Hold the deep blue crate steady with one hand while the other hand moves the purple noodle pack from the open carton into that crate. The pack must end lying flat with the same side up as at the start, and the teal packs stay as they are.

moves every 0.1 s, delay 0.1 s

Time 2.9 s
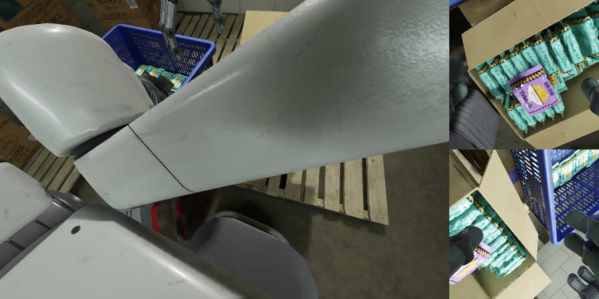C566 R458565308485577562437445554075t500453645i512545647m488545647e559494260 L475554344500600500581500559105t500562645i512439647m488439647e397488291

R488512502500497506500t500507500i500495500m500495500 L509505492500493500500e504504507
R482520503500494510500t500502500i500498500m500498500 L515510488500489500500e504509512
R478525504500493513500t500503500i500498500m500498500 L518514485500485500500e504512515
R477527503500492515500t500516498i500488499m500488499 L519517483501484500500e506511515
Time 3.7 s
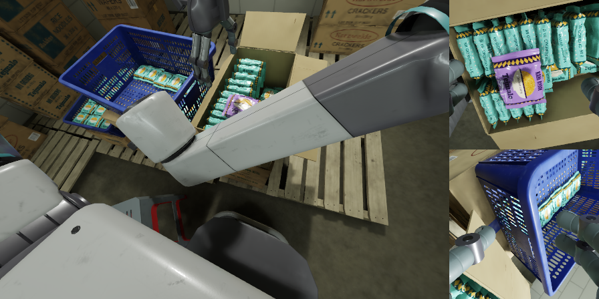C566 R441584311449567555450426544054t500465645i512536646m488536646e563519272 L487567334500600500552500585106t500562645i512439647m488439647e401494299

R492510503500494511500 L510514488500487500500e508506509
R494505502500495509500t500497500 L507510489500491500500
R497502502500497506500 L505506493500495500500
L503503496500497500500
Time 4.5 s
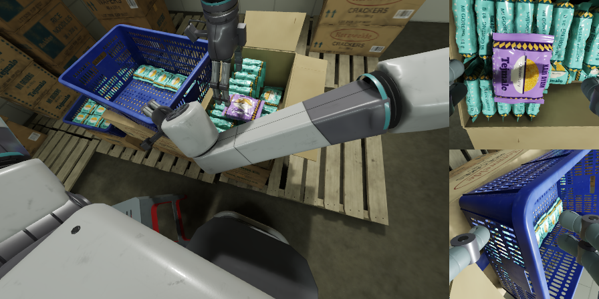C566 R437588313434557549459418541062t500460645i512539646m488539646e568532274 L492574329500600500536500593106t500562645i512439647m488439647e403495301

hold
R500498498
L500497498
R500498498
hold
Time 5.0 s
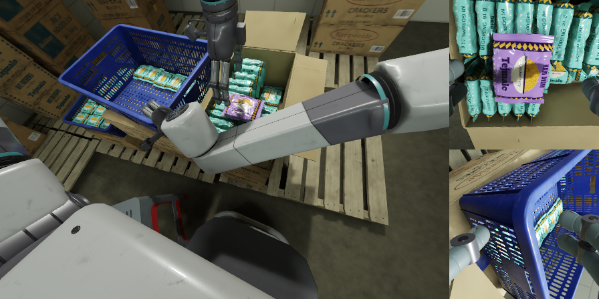C566 R437588313434557549459418541062t500460645i512539646m488539646e568532274 L491573329500600500536500593106t500562645i512439647m488439647e403495301

hold
R497501501 L505504497e504508508
R493505504t500503500i500497500m500497500 L509511496e507513513
R489510508i500498500m500498500 L512520494e511515516
R486512511t500506500i500496500m500496500 L514526493t500498500i500502500m500502500e513518518
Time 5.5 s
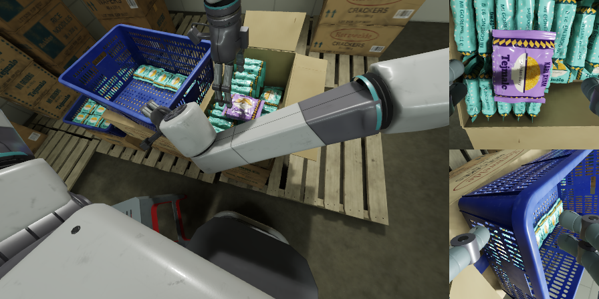C566 R435589314434557549459418541061t500460645i512538646m488538646e566533275 L493576328500600500536500593106t500562645i512439647m488439647e404497303

R486512511t500504500i500496500m500496500 L512528494t500496500i500501500m500501500e513517516
R488511509t500505500i500495500m500495500 L508528496t500493501i500503501m500503501e510517514
R492506506t500505500i500495500m500495500 L504523497t500497500i500504500m500504500e507513510
R495502503t500505500i500495500m500495500 L501518498t500498500e505510507
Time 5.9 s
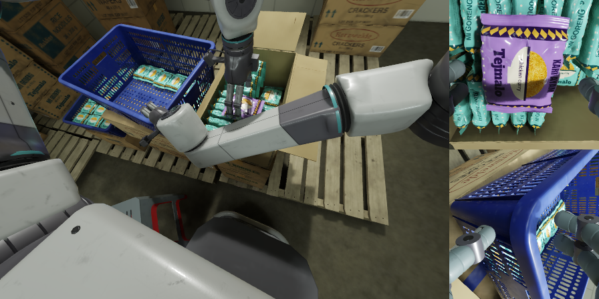C566 R429596319434557549459418541050t500466646i512533646m488533646e558538276 L498590326500600500536500593099t500557646i512441647m488441647e409505310

R498501501t500505500i500495500m500495500 L500513498
R500499500t500505500i500495500m500495500 L501507499t500499500i500503500m500503500
Ri500495500m500495500 L501503499t500498500i500504500m500504500
Rt500504499i500498500m500498500 Lt500501500i500500499m500500499
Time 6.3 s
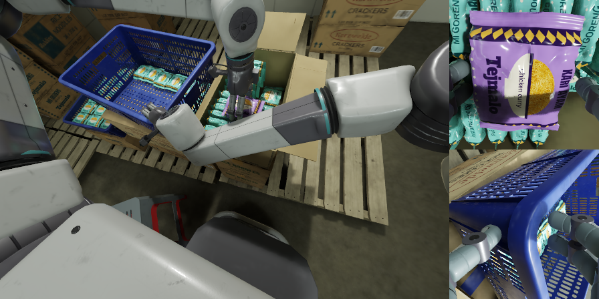C566 R428597320434557549459418541040t500471646i512528646m488528646e557539276 L498595326500600500536500593095t500556646i512444647m488444647e410507311

Rt500501500i500499500m500499500 Lt500496500i500503500m500503500
Rt500503500i500499500m500499500 Lt500497500i500503500m500503500
Rt500505499i500496499m500496499 L500498499t500491500i500509500m500509500
Rt500504500i500495500m500495500 Lt500490500i500512500m500512500
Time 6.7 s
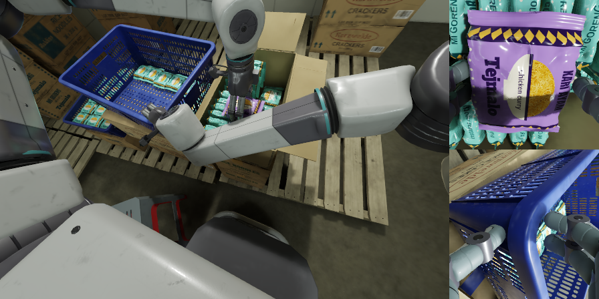C566 R428597320434557549459418541034t500475645i512526646m488526646e557539276 L498596326500600500536500593088t500553646i512448647m488448647e410507312

Rt500504500 Lt500491500i500512500m500512500
Rt500503501i500496501m500496501 Lt500493500i500505500m500505500
Rt500504500i500501500m500496500 Lt500494500i500505500m500505500
Rt500504500i500502500m500495500 Lt500504500i500501500m500501500
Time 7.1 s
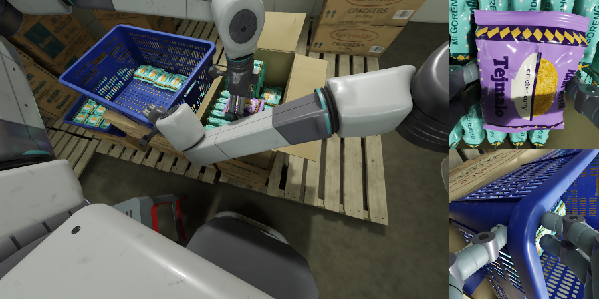C566 R428597320434557549460418541025t500480645i512522647m488521647e557539276 L498596326500600500536500593070t500545646i512458647m488458647e410507312

Rt500501500m500495500 Lt500499500i500507500m500507500
Rt500499500m500495500 Lt500496499i500509499m500509499
Rm500495500
Rt500503499i500498499m500499499 Lt500493499i500507499m500507499
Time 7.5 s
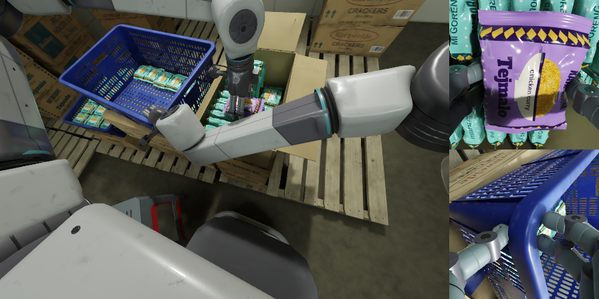C566 R428597320434557549459418541023t500480646i512524647m488516647e557539276 L498596326500600500536500593063t500544645i512464646m488464646e410507312

Rt500507498i500495499m500497498 Lt500493500i500506500m500506500
Rt500505499i500497500m500499499 L500497499
Rt500503499i500498500m500498499 L500491499
Rt500503499i500498499 L500484499t500497500m500504500
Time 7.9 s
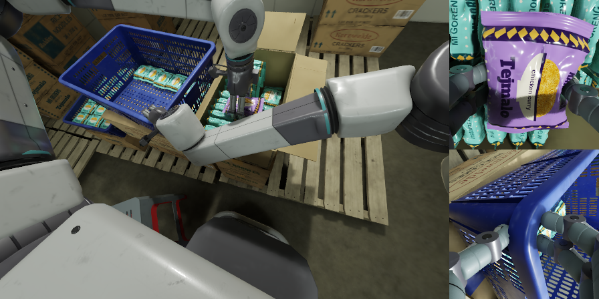C566 R428597320434557549459418541020t500482645i512523647m488516646e557539276 L498594326500600500536500593055t500540645i512468646m488467646e410506311

Rt500504499i500497499m500497499 L498474500i500503500
L497467501
L495470502t500499500m500502500
L495480502e494501498
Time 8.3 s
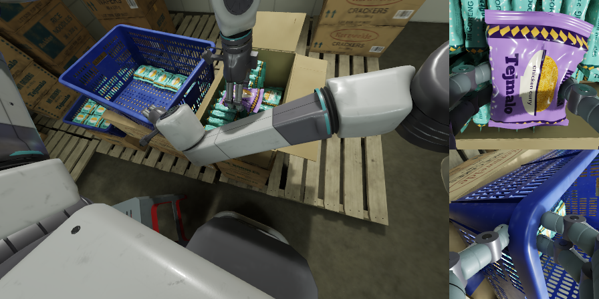C566 R428597320434557549459418541020t500482645i512523646m488515646e558539276 L497583327500600500536500593054t500539645i512469647m488469647e407503308

Ri500497499 L497489501
Rt500505498i500496499m500497499 Li500501500
hold
hold
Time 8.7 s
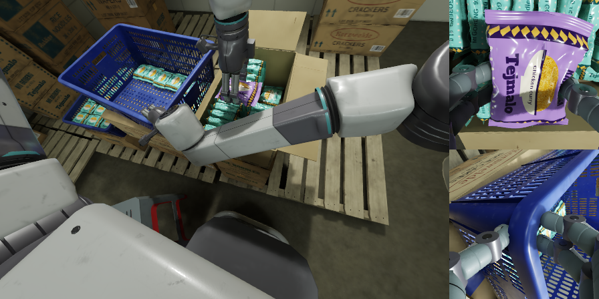C566 R428596320434557549459418541019t500482645i512522646m488515646e557539276 L496580327500600500536500593054t500540645i512469647m488469647e405503307

Rm500496499
hold
Rt500505498
Rt500506498m500497499 L501499498m500501500
Ri500496499
Lt500499500
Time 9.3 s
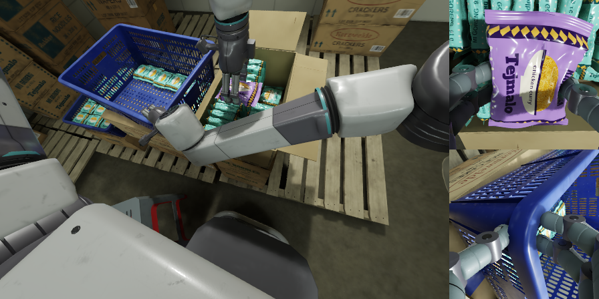C566 R428596320434557549460418541019t500482645i512522646m488515646e558539276 L496580327500600500536500593054t500540645i512469647m488469647e406503307

hold
hold
hold
L493495504
L484492509
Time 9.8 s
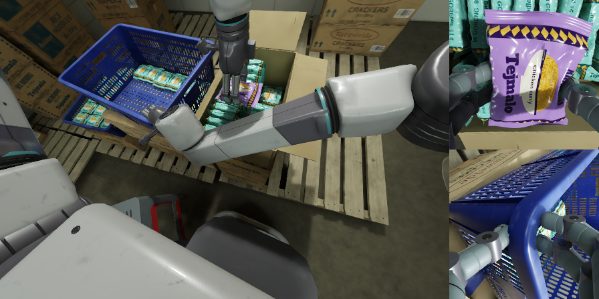C566 R428596320434557549460418541019t500482645i512522646m488515646e557539276 L495580328500600500536500593054t500540646i512469647m488468647e404503307

L472491515
L463491520
L458492523e469515491
L455494524e468518490
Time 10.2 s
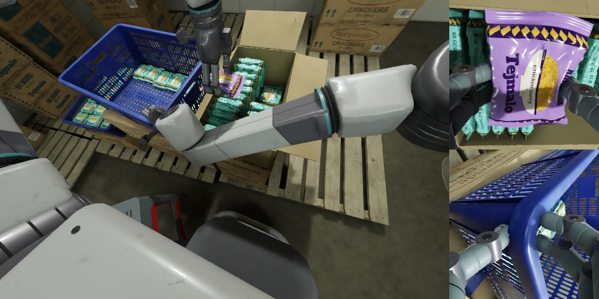C566 R428596320434557549460418541019t500482645i512522646m488515646e557539276 L482577335500600500536500593054t500540646i512469647m488468647e396505304

L456496523e473517490
L455497522
L456498522
L455499522
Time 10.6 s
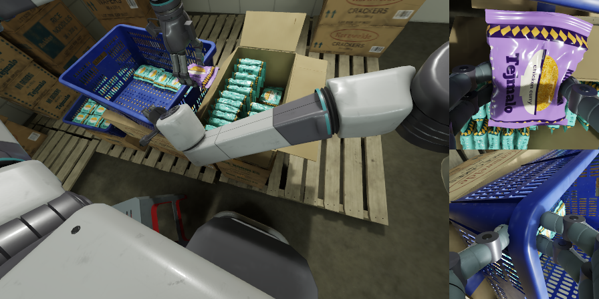C566 R428597320434557549460418541019t500482645i512522646m488515646e558539276 L460577347501600500536500593054t500540646i512469647m488468647e379515297

L455500521
L456502520
L455503520e486518492
L455505520
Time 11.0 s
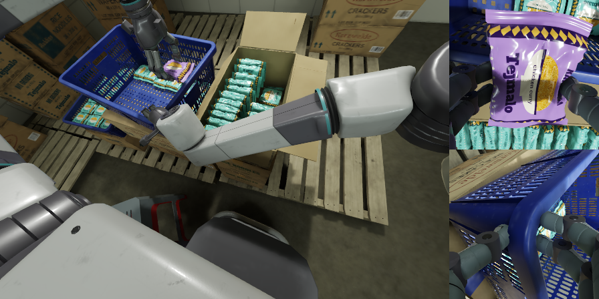C566 R428597320434557549460418541019t500482645i512522646m488515646e558539276 L439578357501600500536500593054t500540646i512469647m488468647e371523291

L456508520
L455510520
L457514518
L458518518
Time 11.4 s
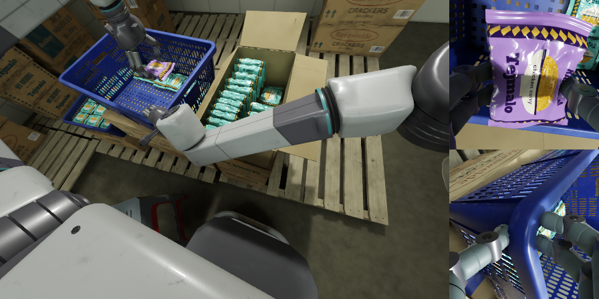C566 R428597320434557549460418541019t500482645i512522646m488515646e558539276 L419584366501600500536500593054t500540646i512469647m488468647e366529287

L461524516
L465529514
L470535512
L475539509
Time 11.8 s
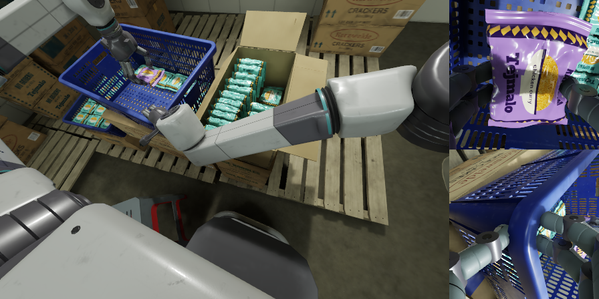C566 R428597320434557549460418541019t500482645i512522646m488515646e558539276 L404598373500600500536500593054t500540646i512469647m488468647e365533287

L481543506e502507506
L486546504e505507510
L491547503e509506510
L494546501
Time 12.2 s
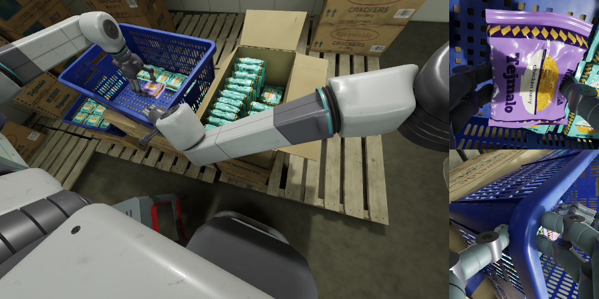C566 R428596319434557549460418541019t500482645i512522646m488515646e558538276 L396618375500600500536500593054t500540646i512469647m488468647e366536289

L497544499
L499539499
L500532499
L500525498
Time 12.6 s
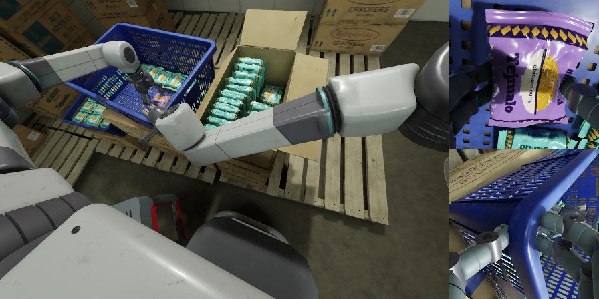C566 R428596320434557549460418541019t500482645i512522646m488515646e558538276 L396635376500600500536500593054t500540646i512469647m488468647e369537292

L501517498
L500510499
L500503499
hold
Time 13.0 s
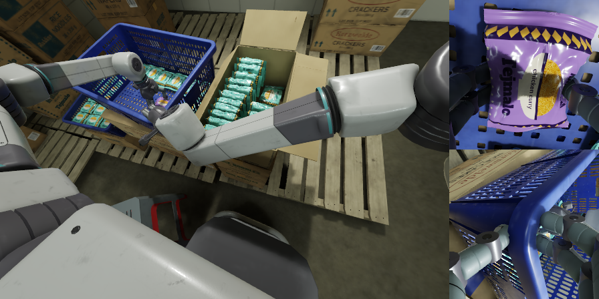C566 R428596320434557549460418541019t500482645i512522646m488515646e558539276 L395643376500600500536500593055t500540646i512469647m488468647e372538296

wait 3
Lt500501500i500497500m500498500
Lt500506500i500489500m500490500
Lt500509500i500484500m500484500
L501498498t500508500i500485500m500485500
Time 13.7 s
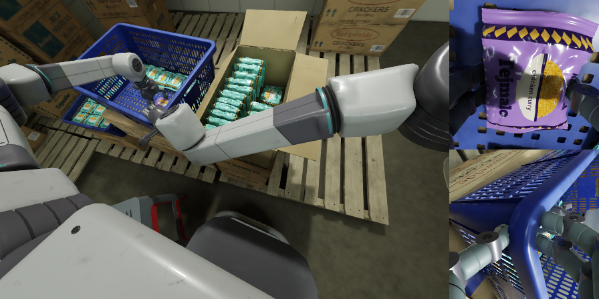C566 R428596320434557549460418541019t500482645i512522646m488515646e558539276 L395643376500600500536500593063t500544646i512463647m488463647e372538296

Lt500506500
Lt500502500
hold
L500497499t500501500i500498500m500498500
L500491499t500503500i500497500m500497500
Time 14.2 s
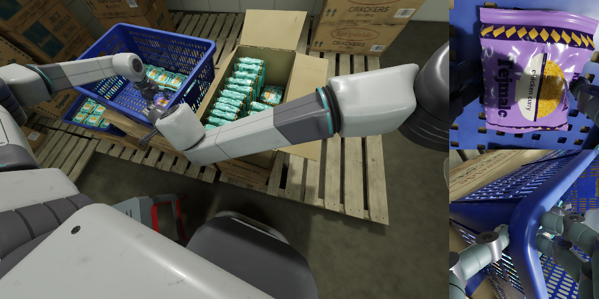C566 R428596320434557549460418541019t500482645i512522646m488515646e558539276 L396643376500600500536500593082t500550646i512451647m488451647e372538296

Rt500505498m500498499 L500484498t500502500i500498500m500498500
Rt500502500i500498500m500499500 L500474498t500505500i500495500m500495500
Rt500499500i500501500m500501500 L500464498t500502500i500498500m500498500
Rt500499500 L501456498t500506500i500493500m500494500e494497492
